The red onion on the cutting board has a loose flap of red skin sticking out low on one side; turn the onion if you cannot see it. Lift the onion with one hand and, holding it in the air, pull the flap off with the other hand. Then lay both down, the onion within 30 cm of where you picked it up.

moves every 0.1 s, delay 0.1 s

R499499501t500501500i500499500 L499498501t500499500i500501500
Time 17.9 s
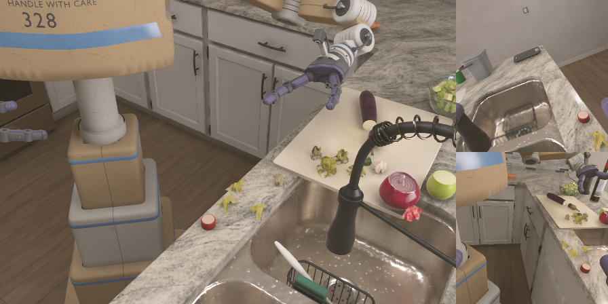C539 R411606408574529561565491425126t500426646i500574647e323574412 L537611433440519422429532563126t500575646i500426647e543598531

R501499501499500500500t500512500i500488500 L505500502499500495500t500495500i500505500
R506500501498501499500 L514503502498499487500i500505500
R511502501497503499500t500510499i500489499 L523505503497499478500t500495500i500505500
R515504501496504498500t500507499i500490499 L529506503496500470500t500496500i500504500
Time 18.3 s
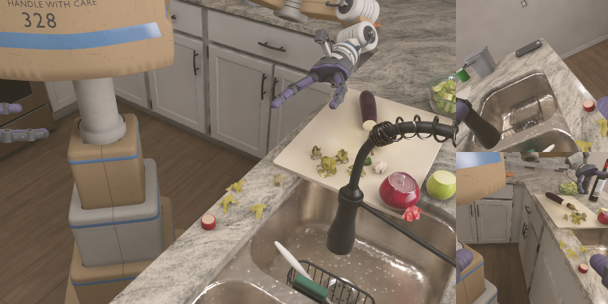C539 R414607408575529559564489424107t500438646i500561647e324575412 L543613433444527421435545561121t500569646i500432647e545594531

R519505500494505498500t500506500i500489500 L530506503497501464500t500491502i500514503
R522506500491506497500t500506500i500488500 L527506502498502462500t500499500i500501500
R524506499489508497500t500506500i500488500 L525505502500504462500t500491502i500516502
R526507499488509497500t500507500i500488500 L524504502501506462500t500503499i500498499
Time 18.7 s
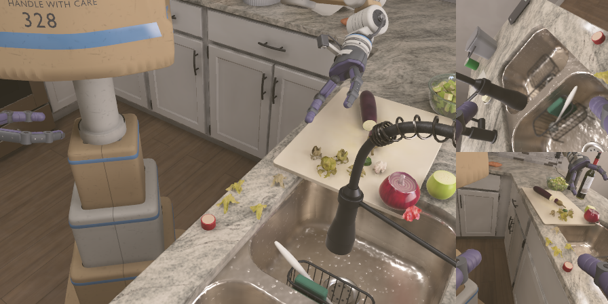C539 R422610408580532551559480421089t500444646i500550647e325579413 L554617434459546421463571560109t500564647i500439648e547588532

R527507499487510497500t500508500i500488500 L523504502503508462500i500494498e507487494
R526507500486510497500t500508500i500488500 L522504502504509463500i500490498
R526506500485510497500t500508500i500488500 L523504502506511464500
R525506500485510498500t500508500i500488500 L521505502508512465500
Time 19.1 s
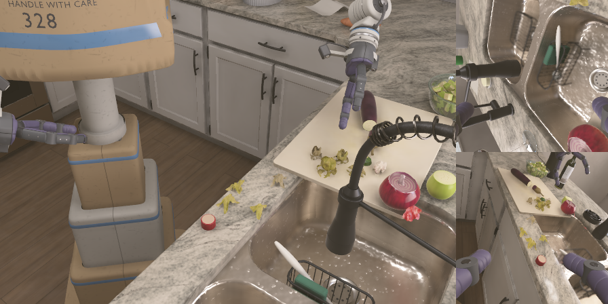C539 R434613407587537534547463420065t500454646i500536647e325586414 L565620434480566428512575565114t500566646i500435647e550582531

R524506500485510498500t500508500i500488500 L521506501510513466500
R524506500485510499500t500512500i500488500 L522507500512514466500e509487482
R524506499485510499500t500512500i500495500 L523508499513515468500e509487479
R524506500485510500500t500512500i500495500 L524511499515516469500e508488478
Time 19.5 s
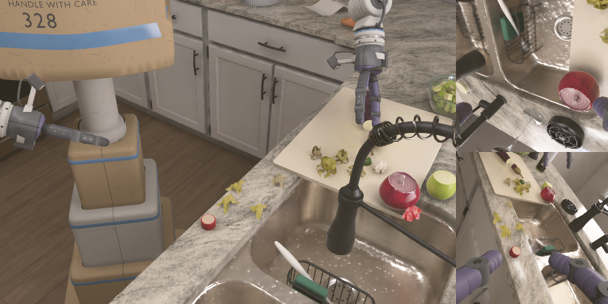C539 R445616405590540514536446424039t500466646i500522647e328590415 L575623435502580440557548567116t500566646i500434647e553576526

R522506500486509500500t500512500i500497500 L524515498517517470500
R518505500489507501500t500503499i500493498 L524520496518517472500
R515504500491506501500t500513495i500478491 L519524494516514478500
R512502501493505501500t500505499i500494498e513502499 L512524492511508487500
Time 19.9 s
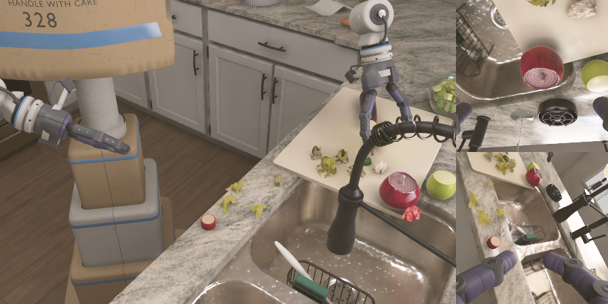C539 R454619404591542496528433431023t500477645i500516646e335594415 L586631433524587457584504555116t500566646i500434647e556570516

R507501502495503500500t500514496i500485493e509501499 L506518495506504493500
R502500501t500498503i500512505 L502507499
hold
hold
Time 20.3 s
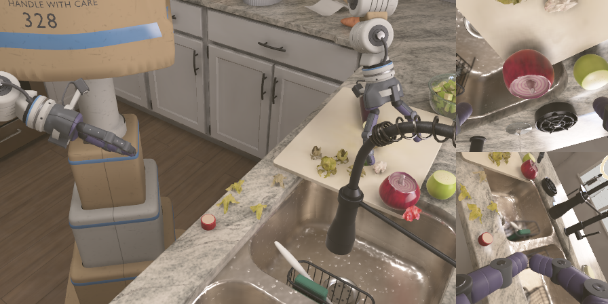C539 R457620404590542491526429434012t500484645i500512645e338595415 L589638431530588463586492550116t500566646i500434647e558566510

L498499501
Rt500499500
R498498501
hold
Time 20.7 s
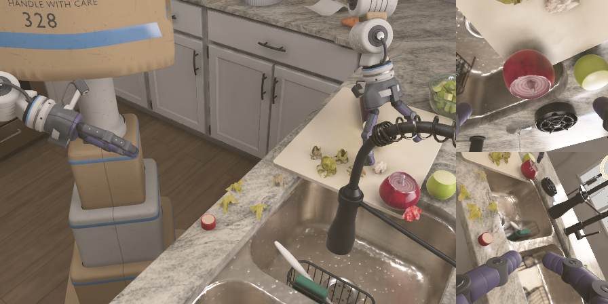C539 R457620404590542491526429434020t500482646i500518647e338595415 L589638431529588463586492550116t500566646i500434647e558566510

hold
L499499501t500499500i500501500
L499506498t500494500i500504500
L500515495
L503525491i500504500
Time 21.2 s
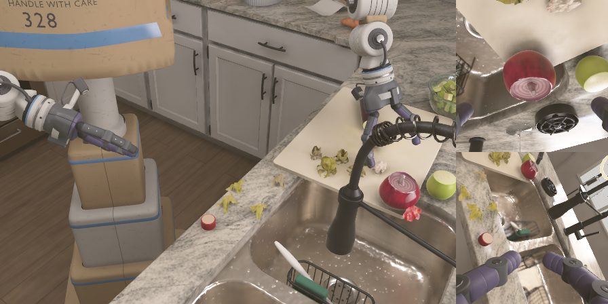C539 R457620404590542491526429434020t500482646i500518647e338595415 L590641430529588463586492550108t500562646i500438647e558565508

Re501500500 L505532489i500504500e500487470
L507532488t500499500i500504500e498485464
L508526489t500498500i500504500e496487460
L506522492t500497500i500504500e495493464
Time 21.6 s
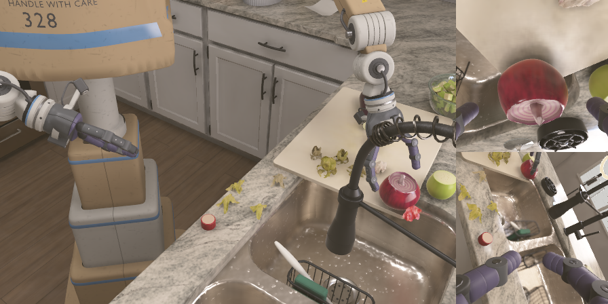C539 R457620404590542491526429434020t500482646i500518647e338595415 L593654425529588463586492550102t500560646i500441647e558561498

L504515494t500497500i500504500e495498472
L501507498t500497500i500505500e496499481
Lt500497500i500505500
L499497501t500497500i500505500
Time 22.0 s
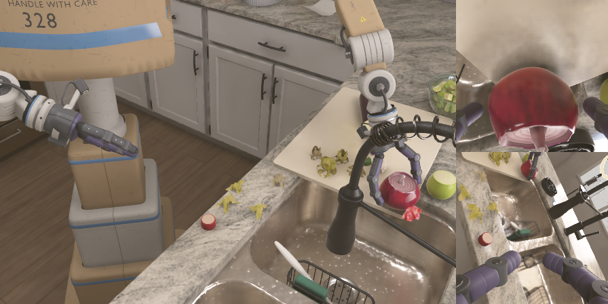C539 R457620404590542491526430434020t500482646i500518647e338595415 L594660423529588463586492550093t500556646i500446647e556559487

Lt500497500i500505500
Lt500502500i500505500
Li500505500
Li500505500
Li500505500
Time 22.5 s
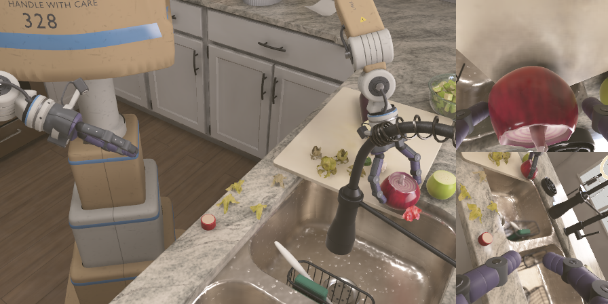C539 R457620404590542491526429434020t500482646i500518647e338595415 L595660423529588463586492550086t500556646i500453647e556559486

Li500505500
Lt500492500i500506500
Lt500480499i500521497
Lt500468497i500538490
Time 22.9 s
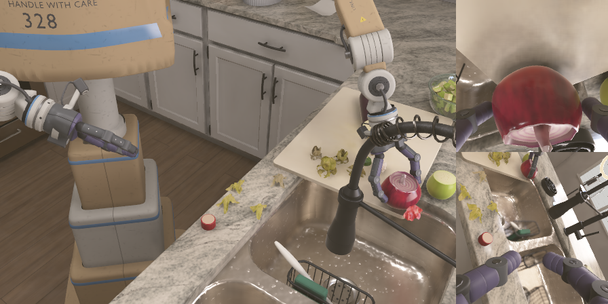C539 R457620404590542491526429434020t500482646i500518647e338595415 L594660423529588463586492550078t500553646i500458647e556559486

Lt500463494i500548483
Lt500465494
Lt500461491i500551480
hold
L498497502
L497496502t500462492
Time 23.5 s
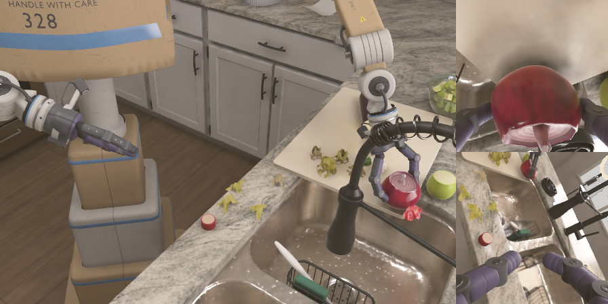C539 R457620404590542491526429434020t500482646i500518647e338595415 L595660423530588463586492550072t500548646i500460646e556559486

L497496502
hold
hold
hold
R501499501499501500500 L497484501
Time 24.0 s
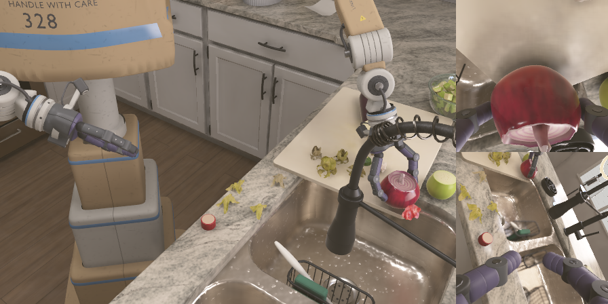C539 R457620404590542491526429434020t500482646i500518647e338595415 L594659423529588463586492550072t500548646i500459646e556558487

R504501500 L495470501e501487510
R506502500498501500500 L491455501498502502500e502484523
R507502500497501500500 L485447501496505504500
R509503500497502501500 L473450499494507506500
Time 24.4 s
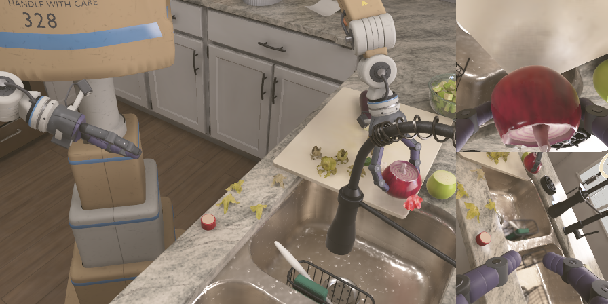C539 R459620404590542489525429435020t500482646i500518647e339596415 L593650423528588461587494549072t500548646i500460646e557554493

R511504499496503501500 L460461497493509507500e503538538
R513505498495503501500 L448479495492511509500e499566527
R514506498494504501500 L440491494490513510500e494566518
R515506498494504501500 L439500496490513510500
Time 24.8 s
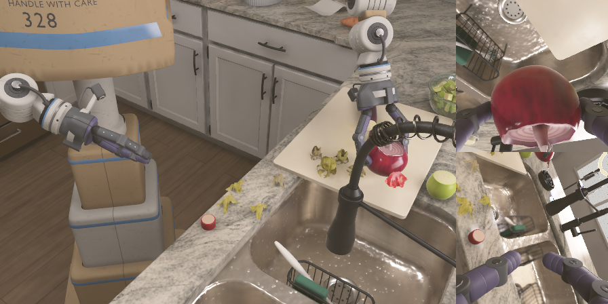C539 R465623402589542483524425439020t500482646i500518647e346598416 L574634420511585448593510536072t500548646i500460646e557576510

R514505498493504501500 L439501496489513510500
R514504498494504501500 L439501494488513511500
R513505499495504501500 L440502494487514511500
R512504499495503501500 L440503494487514510500
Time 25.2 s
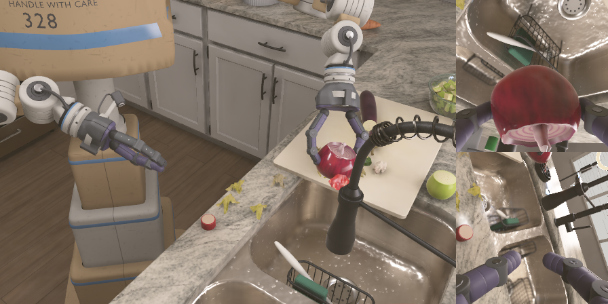C539 R471626401587542476523421444020t500482646i500518647e352599417 L552635417492577436595525519072t500548646i500460646e553588515

R510504499496502501500 L438503493487513510500
R509503499497502501500 L439502493487512510500
R508503499498502500500 L438502493488512510500
R507502499 L439502493489510509500
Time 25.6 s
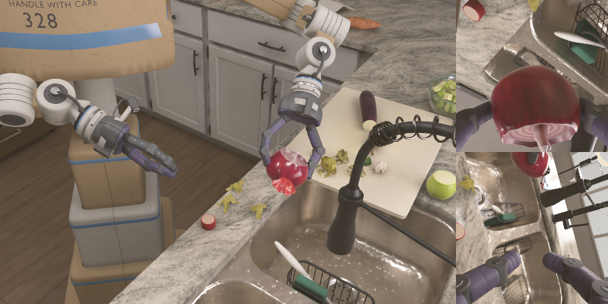C539 R476628400586542470522418448020t500482646i500518647e359601419 L524637413468560427591541493072t500548646i500460646e544604518

R505502499499501500500 L442502493490508507500
R505501500 L450501494492506505500
R505501500 L460500496494505504500
L478499499
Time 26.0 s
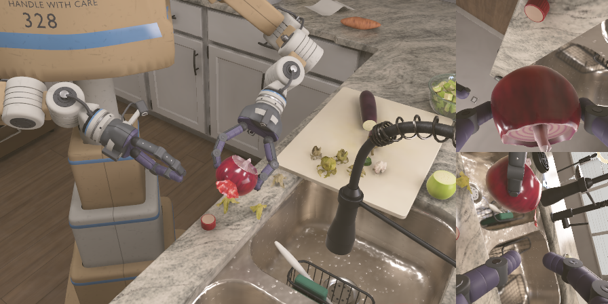C539 R479629399585542468522417448020t500482646i500518647e361601420 L504638410456549424586546480072t500548646i500460646e537613517

hold
R499499501
L499498501
hold
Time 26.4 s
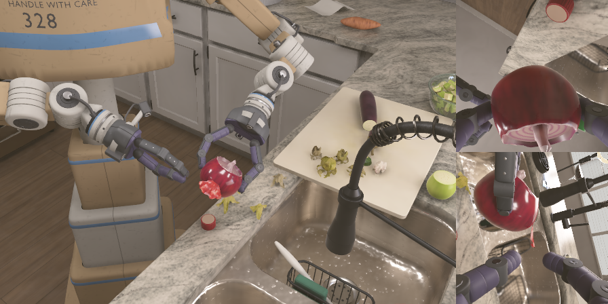C539 R480630399585542468522417448020t500482646i500518647e362601420 L499638410454546424585547477072t500548646i500460646e535615516

R504500498e507495499
R510502496500501501500
R516505494
R520507494
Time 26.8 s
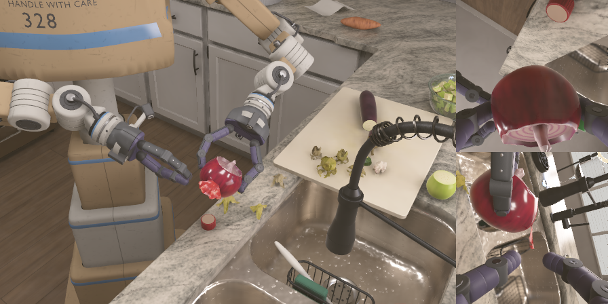C539 R483631398585543468522417448020t500482646i500518647e367600420 L499638409454546424585547477072t500548646i500460646e535615516

R518506496500500501500
R513504498
R506502499
hold
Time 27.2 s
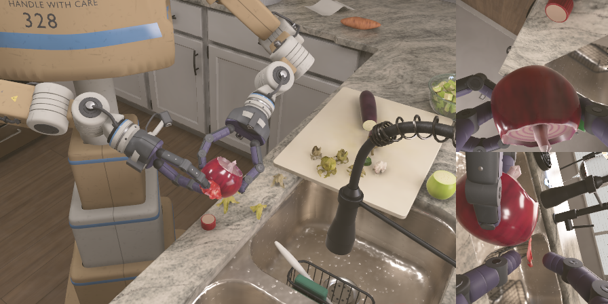C539 R490634396584543468523418448020t500482646i500518647e373599423 L499638410454546424585547477072t500548646i500460646e535615516

hold
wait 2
Rt500504500i500495500
Rt500505500
Ri500495500
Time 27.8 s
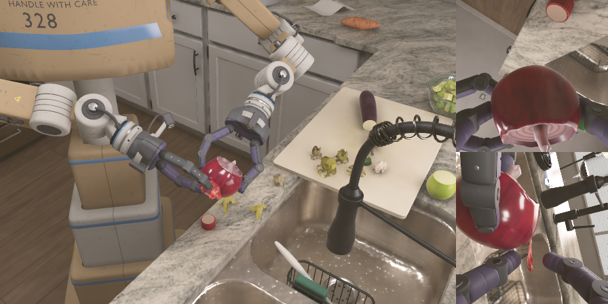C539 R490634395584543468523418448016t500483646i500516647e374599423 L499638410454546424585547477072t500548646i500460646e535615516

Rt500505500i500494500
Rt500505500i500495500
Rt500505500i500494500
Rt500505500i500494500
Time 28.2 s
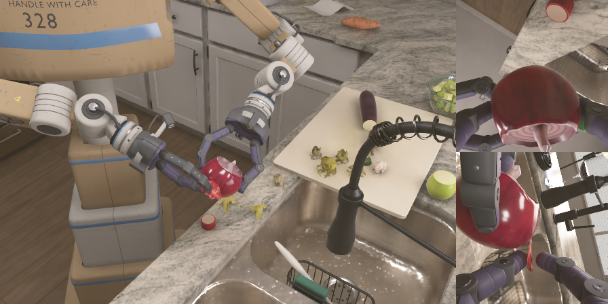C539 R490634395584543468523418448004t500489646i500510647e374599423 L499638410454546424585547477072t500548646i500460646e535615516

Rt500501500i500498499
Rt500503498i500493496
Rt500505497i500491495
hold
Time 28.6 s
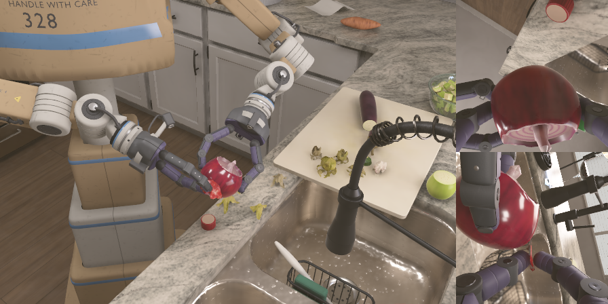C539 R490634395584543468523418448002t500490646i500509647e374599423 L499638410454546424585547477072t500548646i500460646e535615516

R499497502t500506498i500492497
R500496502
R501494502
R502494501
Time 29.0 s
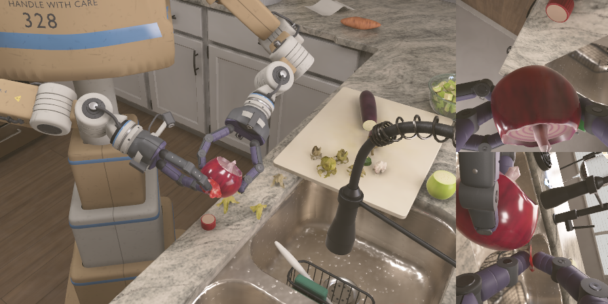C539 R491634396584543468523418448000t500491646i500508647e374599423 L499638410454546424585547477072t500548646i500460646e535615516

R501493500
R500492498
R499492496
R499493495
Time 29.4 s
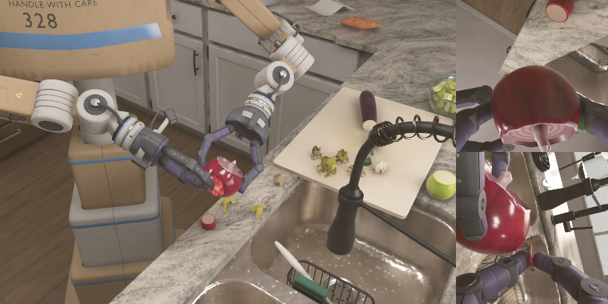C539 R492631395584544468523418448000t500491646i500508647e375598423 L499638410454546424585547477072t500548646i500460646e535615516

R498496497
hold
hold
hold
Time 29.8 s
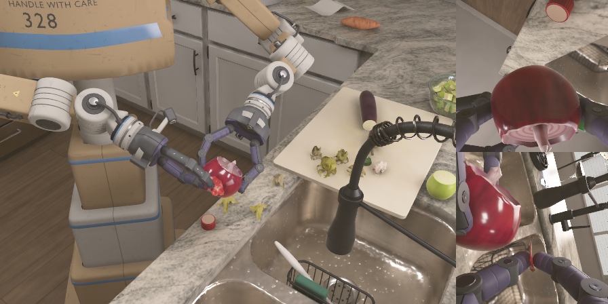C539 R492630394584543468523418448000t500491646i500508647e376597422 L499638410454546424585547477072t500548646i500460646e535615516

hold
hold
R498498501
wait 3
R497496497
R496494492
R495492487
R494492485 L500498501
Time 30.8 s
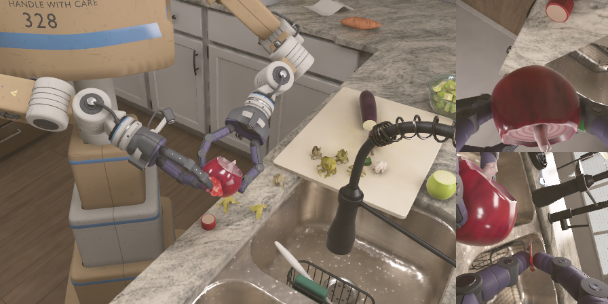C539 R491629392584543468523418448000t500491646i500508647e375596422 L499638410454546424585547477072t500548646i500460646e535615516

R491496487497499501500 L510497503501499499500
R489502491493498503500 L522497506503498498500
R485507491488496506500e492493494 L537496508505496496500
R483509489485495509500e492491493 L547495509507493494500
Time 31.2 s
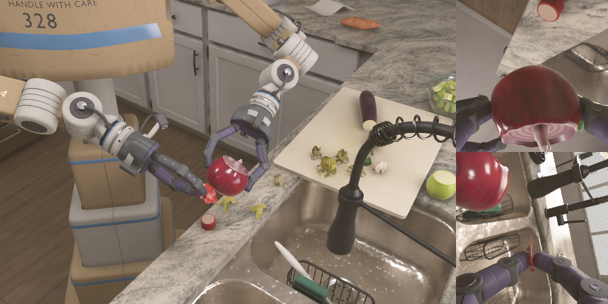C539 R488628386584544467525416452000t500491646i500508647e373594420 L503638410455548424586547479072t500548646i500460646e537613517

R481510488481494511500e493490493 L552494510509491493500
R481511489479493512500 L553494510510490492500
R482510489479492513500 L554493510511490491500
R483510489479492513500 L553494510512489491500
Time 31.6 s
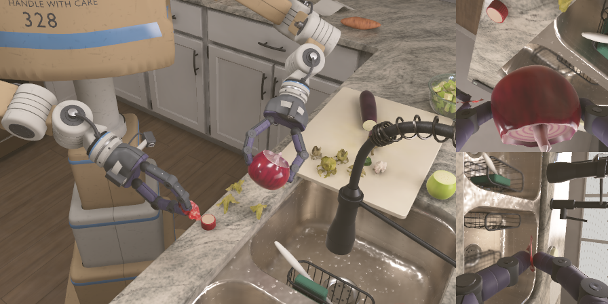C539 R481633381580547462541412477000t500491646i500508647e369591417 L525637414469560427591540494072t500548646i500460646e545602519

R484510490479491514500 L553494510512487490500
R485511491479491514500 L554494510513487489500
R485512492480491514500 L554494510513487489500
R486513492480491515500 L554494510512486489500
